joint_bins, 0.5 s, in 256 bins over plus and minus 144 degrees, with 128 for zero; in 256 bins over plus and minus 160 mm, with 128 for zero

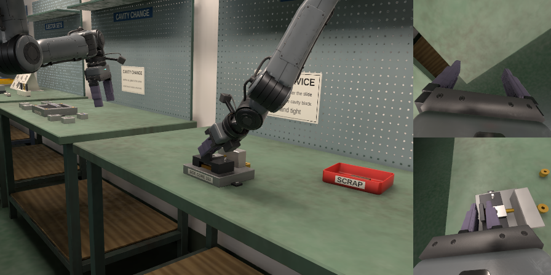R joints 19 68 -115 102 40 8 -143, 184 -259 85, 50 62 -61, 78 -62 1, 21. L joints -4 -5 -7 107 13 -97 87, 426 164 179, 11 -13 -98, -99 -6 -10, 94. Torso joints 649. Base. Camera -834 -458 336, 96 19 -20, 20 -98 2

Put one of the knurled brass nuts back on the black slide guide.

130 132 128 134 126 126 128 56 128 128 128 128 128 128 128 255 128 128 128 128
